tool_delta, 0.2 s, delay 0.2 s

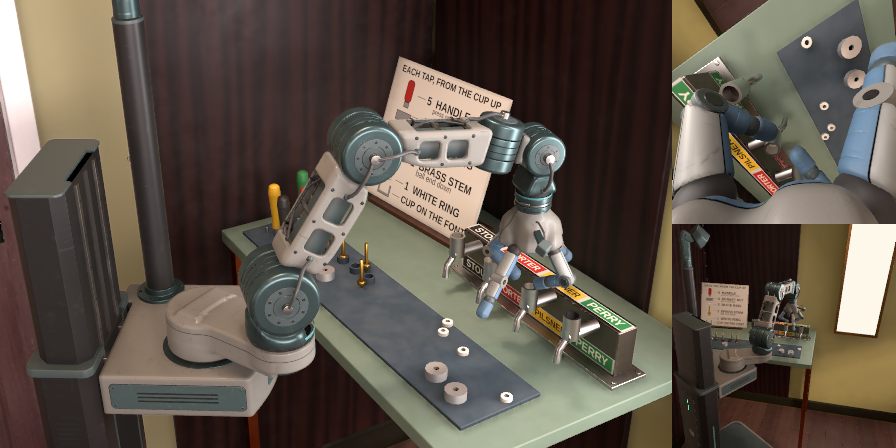R 307 861 1389, 0 100 0, -72 0 70, 28, tips 0 -23 127, 124 0 138, 0 24 127, -124 0 138. Base. Camera 1011, -1 46 89, 100 2 0

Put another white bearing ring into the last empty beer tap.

R583464540500500490501t500500500i501500499m500499500r500500500 B500500500
